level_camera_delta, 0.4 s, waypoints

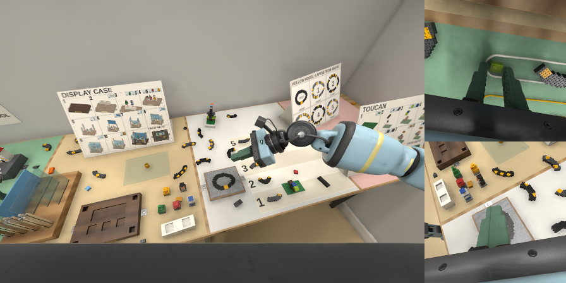R 78 418 303, -79 61 4, 6 1 100, 0. L -774 571 201, 0 100 -1, 17 -1 -99, 22. Base. Head 0 48. Camera 587, 0 74 67, 100 0 0

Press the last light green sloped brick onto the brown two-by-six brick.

R500500500 L500500500500500500480 B500500500
